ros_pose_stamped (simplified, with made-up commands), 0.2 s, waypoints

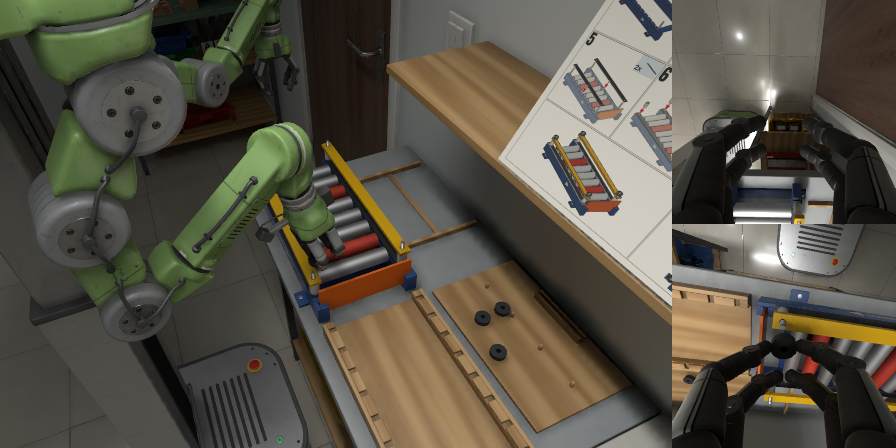R 311 -159 145, 22 4 -97, -17 98 0, 24, tips 18 -20 147, 18 20 147, -18 8 143, -18 -9 143. L 434 493 151, 0 0 -100, 100 0 0, 39, tips 18 28 146, 18 -28 147, -18 -28 147, -18 27 147. Base. Camera 118 -758 799, 25 69 -68, 92 -39 -5
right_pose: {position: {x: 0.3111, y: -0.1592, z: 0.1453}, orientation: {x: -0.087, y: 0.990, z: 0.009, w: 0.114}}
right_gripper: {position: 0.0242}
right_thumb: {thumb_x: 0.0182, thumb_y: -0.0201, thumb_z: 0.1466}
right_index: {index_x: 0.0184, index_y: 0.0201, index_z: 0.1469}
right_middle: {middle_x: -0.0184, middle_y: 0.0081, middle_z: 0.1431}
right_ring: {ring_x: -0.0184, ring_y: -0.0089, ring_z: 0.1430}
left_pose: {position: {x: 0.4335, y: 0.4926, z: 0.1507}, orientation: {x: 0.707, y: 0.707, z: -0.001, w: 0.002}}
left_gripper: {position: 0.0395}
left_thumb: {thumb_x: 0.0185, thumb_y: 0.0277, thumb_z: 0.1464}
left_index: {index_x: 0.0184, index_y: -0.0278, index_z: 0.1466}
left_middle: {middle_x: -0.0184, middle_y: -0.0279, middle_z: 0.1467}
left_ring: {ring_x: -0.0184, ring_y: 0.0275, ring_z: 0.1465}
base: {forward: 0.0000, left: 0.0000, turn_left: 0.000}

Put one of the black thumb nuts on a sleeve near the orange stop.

right_pose: {position: {x: 0.3113, y: -0.1593, z: 0.1450}, orientation: {x: -0.087, y: 0.990, z: 0.009, w: 0.113}}
right_gripper: {position: 0.0093}
right_thumb: {thumb_x: 0.0182, thumb_y: -0.0131, thumb_z: 0.1449}
right_index: {index_x: 0.0184, index_y: 0.0092, index_z: 0.1439}
right_middle: {middle_x: -0.0184, middle_y: 0.0109, middle_z: 0.1438}
right_ring: {ring_x: -0.0184, ring_y: -0.0116, ring_z: 0.1442}
left_pose: {position: {x: 0.4337, y: 0.4926, z: 0.1501}, orientation: {x: 0.707, y: 0.707, z: 0.001, w: -0.002}}
left_gripper: {position: 0.0396}
left_thumb: {thumb_x: 0.0185, thumb_y: 0.0282, thumb_z: 0.1463}
left_index: {index_x: 0.0184, index_y: -0.0279, index_z: 0.1465}
left_middle: {middle_x: -0.0184, middle_y: -0.0280, middle_z: 0.1466}
left_ring: {ring_x: -0.0184, ring_y: 0.0272, ring_z: 0.1465}
base: {forward: 0.0003, left: -0.0003, turn_left: -0.001}
